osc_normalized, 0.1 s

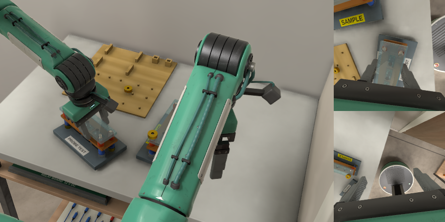R 578 11 301, 0 0 -100, 0 -100 0, 110. L 364 307 85, 17 12 -98, -79 -58 -21, 54. Base. Camera 384 -530 917, 14 72 -68, 99 -15 5

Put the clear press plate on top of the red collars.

[0.000, 0.000, 0.000, 0.000, 0.000, 0.000, -1.00, 0.000, 0.000, 0.000, 0.000, 0.000, 0.000, -0.29, 0.000, 0.000, 0.000]
